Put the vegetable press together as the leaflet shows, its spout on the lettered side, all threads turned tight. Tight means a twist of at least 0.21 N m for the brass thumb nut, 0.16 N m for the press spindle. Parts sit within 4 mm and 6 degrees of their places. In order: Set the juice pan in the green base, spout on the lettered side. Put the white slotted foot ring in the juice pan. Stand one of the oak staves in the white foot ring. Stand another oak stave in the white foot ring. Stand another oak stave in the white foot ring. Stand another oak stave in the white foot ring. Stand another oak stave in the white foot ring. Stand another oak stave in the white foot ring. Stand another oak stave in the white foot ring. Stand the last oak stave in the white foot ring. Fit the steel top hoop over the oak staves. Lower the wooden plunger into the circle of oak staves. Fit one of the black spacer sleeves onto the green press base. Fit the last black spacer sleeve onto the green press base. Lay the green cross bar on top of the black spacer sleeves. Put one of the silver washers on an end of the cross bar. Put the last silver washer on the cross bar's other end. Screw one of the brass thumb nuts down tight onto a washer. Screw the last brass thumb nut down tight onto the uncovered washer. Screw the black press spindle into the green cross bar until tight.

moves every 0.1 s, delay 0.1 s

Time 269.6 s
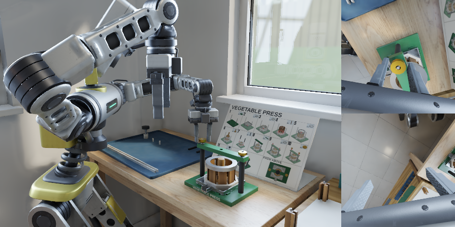C513 R494535411500600500511500599110e442513373 L530591522500600501599500515039e502537588

hold
L500500500500500500461
hold
hold
hold
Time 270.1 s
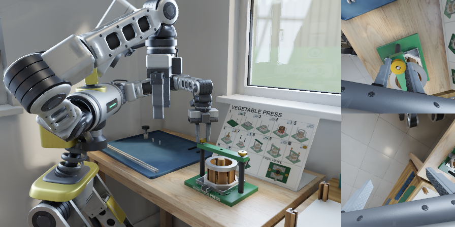C513 R494535411500600500511500599110e442513373 L530591522500600501599500515029e502537588

L500500500500513500500
L500500500500535500500e500499500
L500500500500549500500
L500500500500554500500
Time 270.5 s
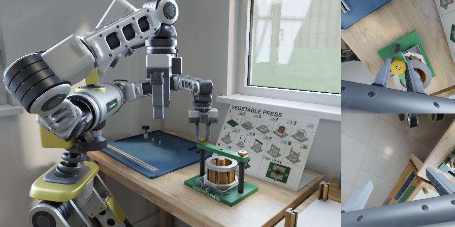C513 R494535411500600500511500599110e442513373 L530591522500600501599500490029e502537588

L499500500500555500500
L499500500500554500500
L499500500500554501500
L499500500500555501500e500500500
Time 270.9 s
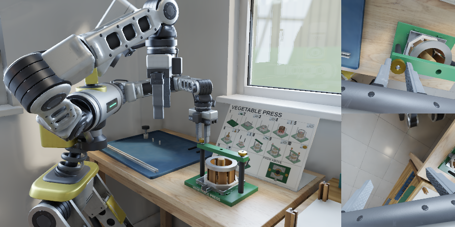C513 R494535411500600500511500599110e442513373 L531591522501600501560500420029e502539588

L499500500500555500500
L499500500500554500500
L499500500500554500500
L499500500500555500500
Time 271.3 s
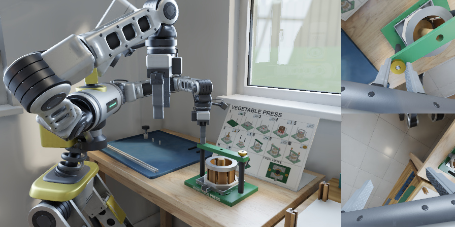C513 R494535411500600500511500599110e442513373 L531591521501600500481500402029e502539588

L499500501500555500500
L499500501500554500500e500499499
L499500501501554500500
L499500501501555500500
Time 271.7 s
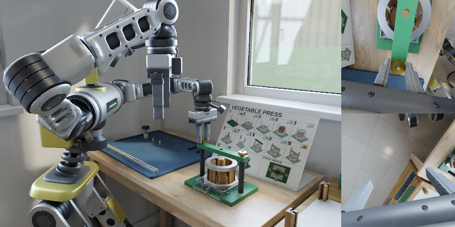C513 R494536411500600500511500599110e442513373 L531591521501600499414500448029e502540588

L499500501500555500500
L500500501500554500500
L500500501500554500500
L500500501500554500500
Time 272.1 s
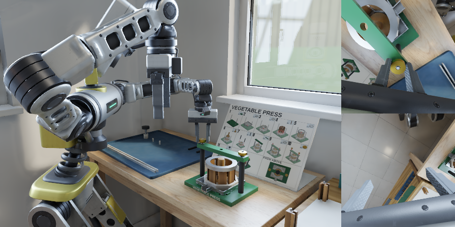C513 R494535411500600500511500599110e442513373 L530591521500600499404500529029e502542588

L500500501500554500500e500500500
L500500501500555500500
L500500501500555500500
L500500501500554499500
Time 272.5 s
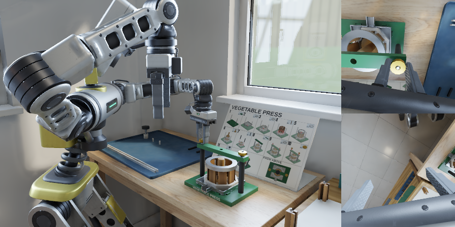C513 R494535411500600500511500599110e442513373 L530591521499600499457500590029e502542588

L500500501500554499500
L500500500500555500500e500499500
L500500500500555500500
L500500500500554500500
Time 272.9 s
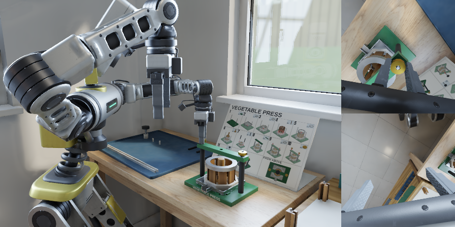C513 R494535411500600500511500599110e442513373 L530591522499600500538500592029e503543588

L500500500500542500500
L500500500500520500500
hold
hold
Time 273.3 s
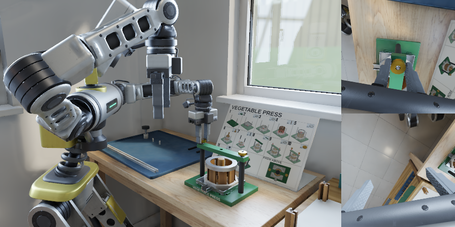C513 R494535411500600500511500599110e442513373 L530591522499600500583500555029e503544588

L500500500500500500510
L500500500500500500509
hold
hold
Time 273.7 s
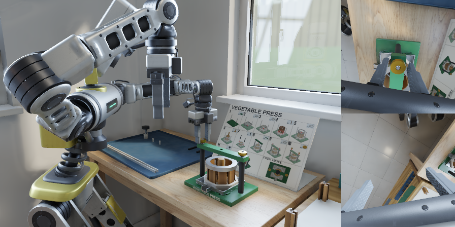C513 R494535411500600500511500599110e442513373 L530591522499600500583500555038e503544588

L500500500500496500500
L500500500500477500500
L500500500500456500500
L500500500500447500500e500495499
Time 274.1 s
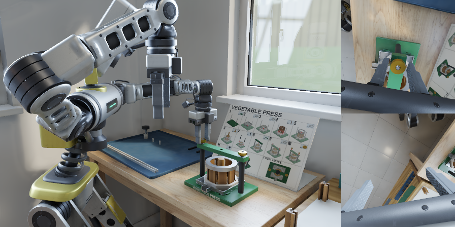C513 R494535411500600500511500599110e442513373 L530591522500600500574500567038e503544588

L500500500500446500500
L500500500500446500500
L500500500500446500500
L500500500500446500500
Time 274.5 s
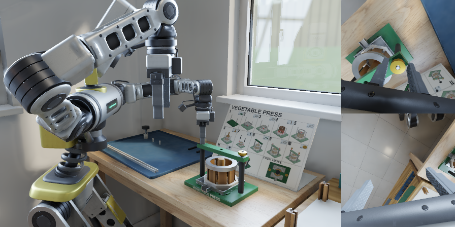C513 R494535411500600500511500599110e442514373 L530591522500600500501500600038e502542588

L500500500500445500500
L500500500500445500500e499497502
L500500500500446500500
L500500500500446500500
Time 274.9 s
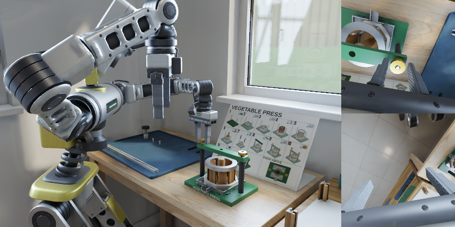C513 R494535411500600500511500599110e442513373 L530591522500600500427500568038e502542588

L500500500500445500500
L500500500500445500500e499495501
L500500500500446500500
L500500500500446500500
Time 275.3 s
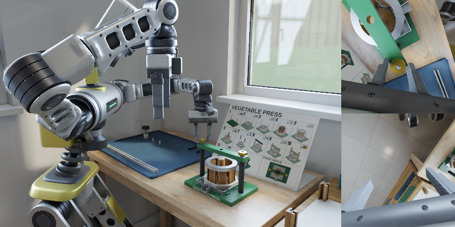C513 R494535411500600500511500599110e442513373 L530591522500600500400500491038e502541588

L500500500500446500500
L500500500500446499500
L500500500500445499500
L500500500500445500500
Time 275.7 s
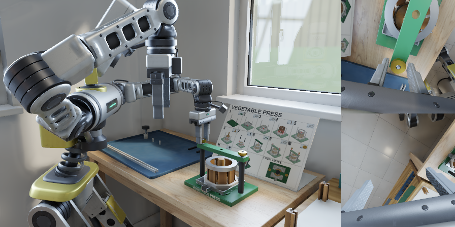C513 R494535411500600500511500599110e442513373 L530591522501600500439500421038e502540588

L500500500500446500500e500495499
L500500500500446500500
L500499500500446500500
L500500500500445500500
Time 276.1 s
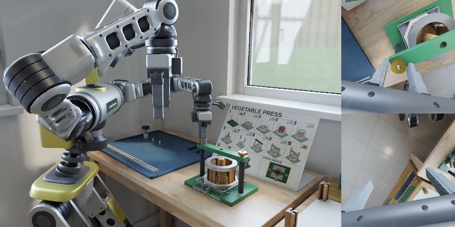C513 R494535411500600500511500599110e442513373 L530591522501600500518500402038e502539588

L500500500500445500500
L500500500500446500500e500496499
L500500500500446500500
L500500500500446500500
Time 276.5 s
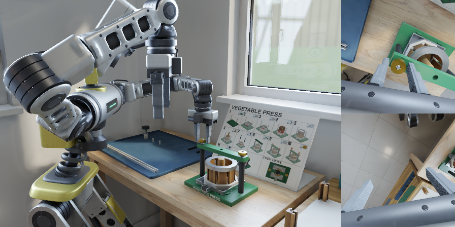C513 R494535411500600500511500599110e442513373 L530591522500600501585500448038e502538588

L500500500500450500500
L500500500500469500500
L500500500499489500500
hold
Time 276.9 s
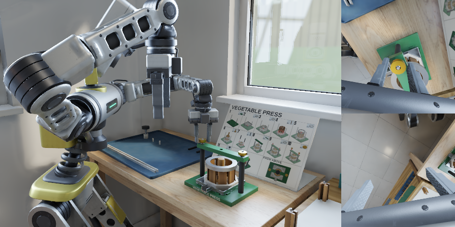C513 R494535411500600500511500599110e442513373 L530591522500600501599500513038e502537588

hold
L500500500500500500462
hold
hold
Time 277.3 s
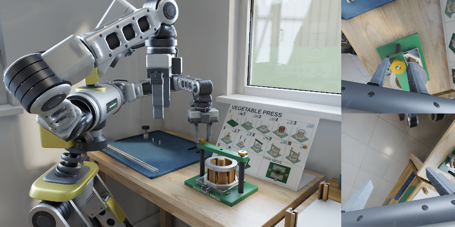C513 R494535411500600500511500599110e442513373 L530591522500600500599500515031e502538588

hold
L500500500500504500500
L500500500501524500500
L500500500501544500500e500498500
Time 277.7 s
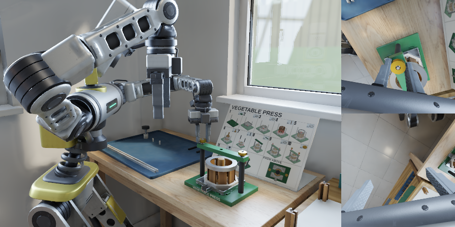C513 R494535411500600500511500599110e442513373 L530591522500600500599500513029e502538588

L500500500500552500500
L500500500500554500500
L499500500500555500500
L499500500500555500500
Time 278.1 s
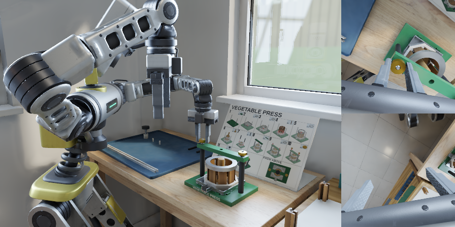C513 R494535411500600500511500599110e442513373 L531591522500600501582500442029e502538588

L499500500500554500500
L499500500500554500500
L499500500500555500500e500501500
L499500500500555500500
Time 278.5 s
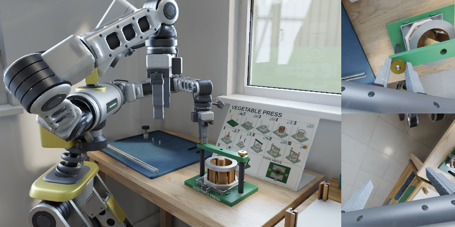C513 R494535411500600500511500599110e442513373 L531591522501600500512500401029e502540588

L499500500500555500500
L499500501501554500500
L499500501501554500500e500501500
L499500501500555500500
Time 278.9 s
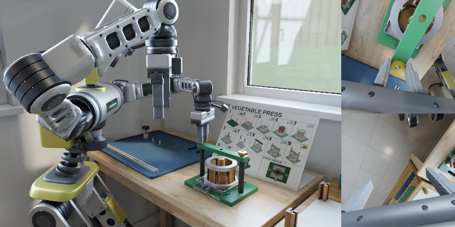C513 R494535411500600500511500599110e442513373 L531591521501600499434500425029e502541588

L499500501500555500500
L499500501500554500500
L499500501501554500500e500499500
L500500501501554500500
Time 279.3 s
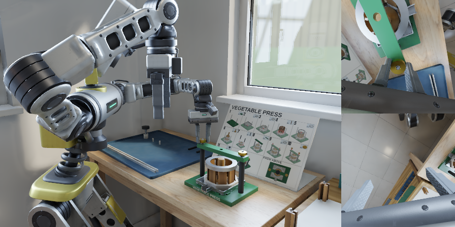C513 R494535411500600500511500599110e442513373 L530591521500600499400500498029e502542588

L500500501500555500500
L500500501500555500500
L500500501500554500500
L500500501500554500500e500500500
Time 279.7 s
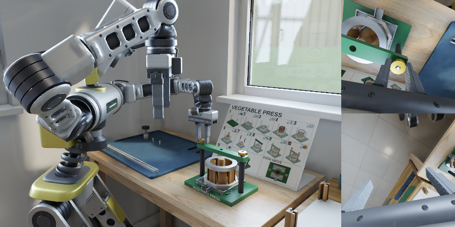C513 R494535411500600500511500599110e442513373 L530591521500600499432500573029e502542588

L500500501500554500500
L500500501500554500500
L500500500500555500500
L500500500500555500500
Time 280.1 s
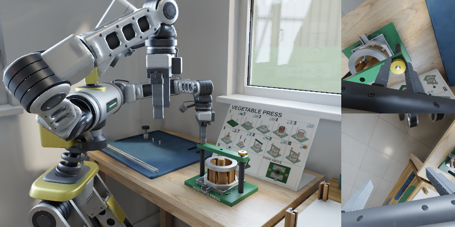C513 R494535411500600500511500599110e442513373 L530592522499600500508500600029e503543588

L500500500500554500500e500499500
L500500500500551500500
L500500500500532500500
hold
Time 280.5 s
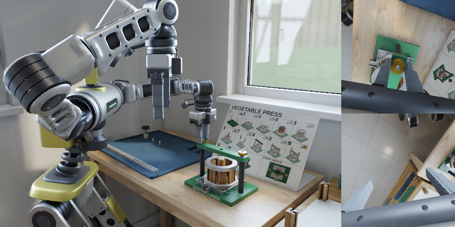C513 R494535411500600500511500599110e442513373 L530592522499600500578500563029e503543588

hold
hold
L500500500500500500510
L500500500500500500509
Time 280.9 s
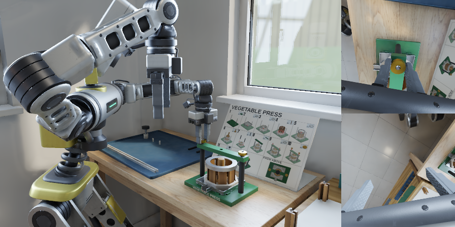C513 R494535411500600500511500599110e442513373 L530592522499600500583500555029e503543588

hold
hold
L500500500500488500500
L500500500500466500500
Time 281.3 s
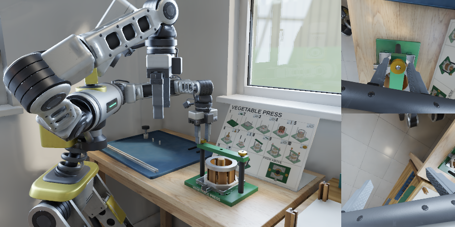C513 R494535411500600500511500599110e442513373 L530592522499600500582500557038e503543588

L500500500500451500500
L500500500500447500500
L500500500500446500500e499495501
L500500500500446500500
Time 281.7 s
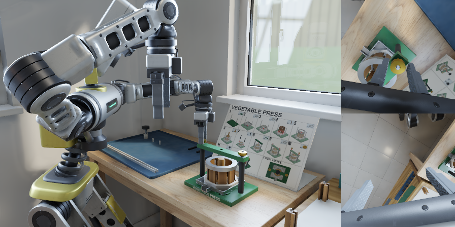C513 R494535411500600500511500599110e442513373 L530592522499600500523500597038e503544588

L500500500500446500500
L500500500500446500500
L500500500500446500500
L500500500500446500500
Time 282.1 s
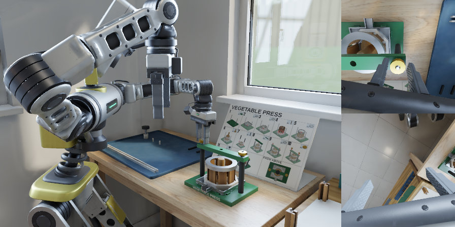C513 R494535411500600500511500599110e442514373 L530592522499600500444500583038e502542588

L500500500500446500500
L500500500500446500500e499495501
L500500500500446500500
L500500500500447500500
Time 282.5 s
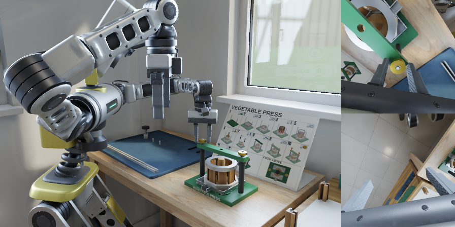C513 R494535411500600500511500599110e442514373 L530592522500600499401500515038e502541588

L500500500500447500500
L500500500500446500500
L500500500500446500500
L500500500500446500500
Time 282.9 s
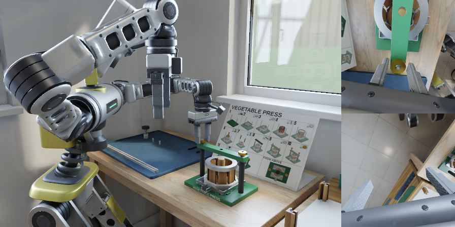C513 R494535411500600500511500599110e442514373 L530592522500600499422500437038e502541588

L500500500500446500500e500494499
L500500500501446500500
L500500500501446500500
L500500500500446500500
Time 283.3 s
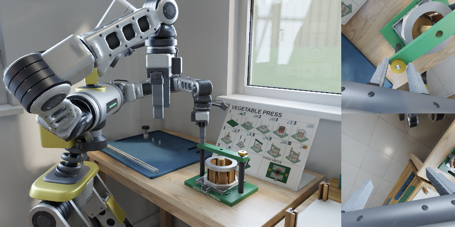C513 R494535411500600500511500599110e442513373 L530592522501600500493500400038e502539588

L500500500500446500500
L500500500500446500500
L500500500500447500500
L500500500500447500500
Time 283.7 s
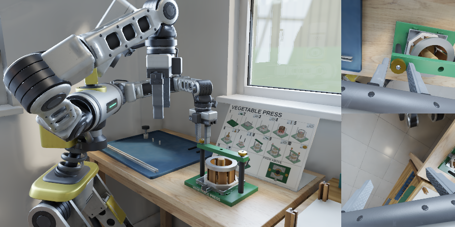C513 R494535411500600500511500599110e442513373 L530592522500600501569500428038e502539588

L500500500500446500500e499495501
L500500500500446500500
L500500500500459500500
L500500500500480500500
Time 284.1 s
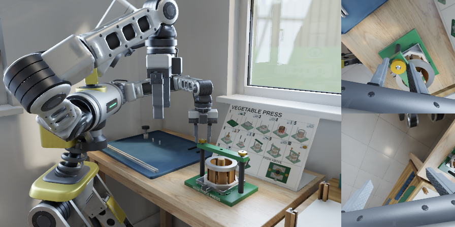C513 R494535411500600500511500599110e442513373 L530592522500600501600500499038e502537588

L500500500
hold
hold
L500500500500501500462
hold
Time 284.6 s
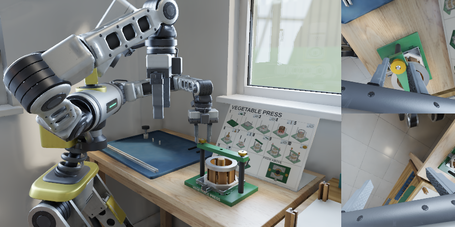C513 R494535411500600500511500599110e442513373 L530592522500600501600500509038e502537588

hold
hold
L500500500500512500500
L500500500500534500500
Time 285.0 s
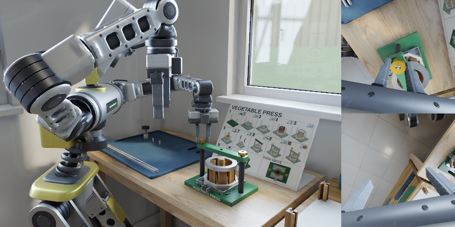C513 R494535411500600500511500599110e442513373 L530592522500600501600500508029e502537588

L500500500500550500500
L500500500500554500500
L500500500500554500500e500500500
L499500500500554500500
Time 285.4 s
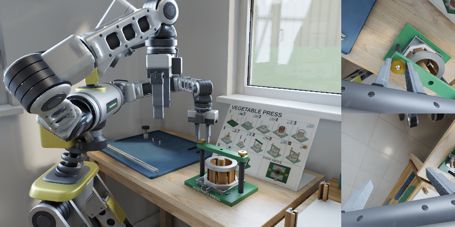C513 R494535411500600500511500599110e442513373 L531592522500600501584500446029e502539588

L499500500500555500500
L499500500500555500500
L499500500500554500500
L499500500500554500500
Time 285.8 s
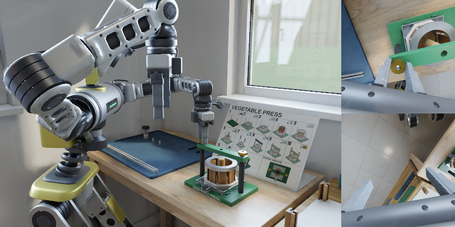C513 R494535411500600500511500599110e442513373 L531592522501600500516500401029e502540588

L499500500500555500500e500501500
L499500500500555500500
L499500501500554500500
L499500501500554500500
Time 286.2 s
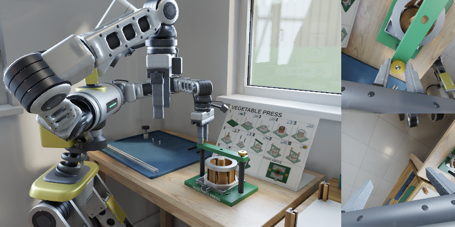C513 R494535411500600500511500599110e442513373 L531592521501600499438500422029e502541588

L499500501501555500500e500499500
L499500501501555500500
L500500501500554500500
L500500501500554500500
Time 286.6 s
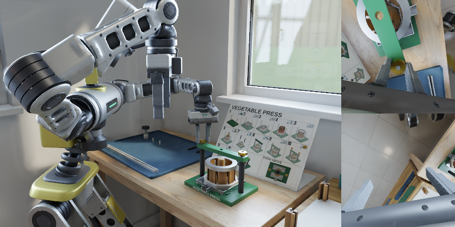C513 R494535411500600500511500599110e442513373 L530592521500600499400500494029e502541588

L500500501500555500500
L500500501500555500500
L500500501500554500500e500500500
L500500501500554500500
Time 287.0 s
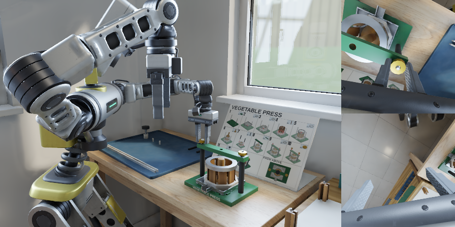C513 R494535411500600500511500599110e442513373 L530592521499600499429500570029e502543588

L500500501500554500500
L500500501500555500500
L500500500500555500500
L500500500500554500500e500499500
